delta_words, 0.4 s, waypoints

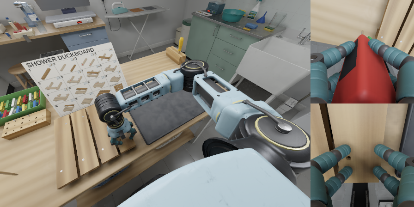R -140 493 202, 0 100 1, 86 0 51, 32, tips 19 -23 131, 19 24 131, -19 24 131, -19 -23 131. L -451 293 45, 0 100 0, 73 0 68, 15, tips 22 15 128, 19 -16 130, -19 -15 129, -19 18 131. Base. Head -32 52. Camera 555, 0 78 62, 100 0 0

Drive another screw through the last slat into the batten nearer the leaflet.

R right 1 down 9 tipaway 0 open 6t500495501i500502502m500502501r500495501 L left 1 up 1 away 1 tipaway 0 close 15t497470482i497543470m498543462r497454467 B500500500
